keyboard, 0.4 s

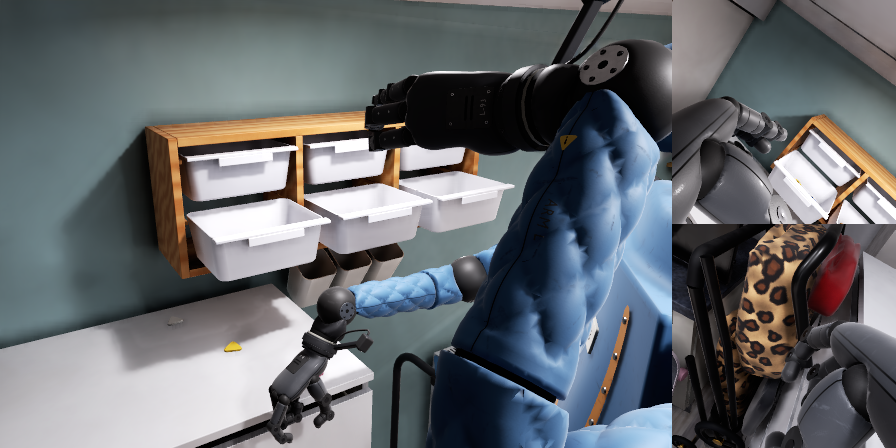R -56 622 726, 12 98 -18, -86 1 -51, 28, tips 17 16 108, 27 77 109, 6 44 75, -13 40 66. L 104 65 555, 7 27 96, 100 2 -8, 96, tips 17 13 122, 29 -106 124, 6 -107 125, -18 -107 121. Camera 1827, 0 32 95, 100 0 0

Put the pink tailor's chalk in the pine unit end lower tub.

R> f9
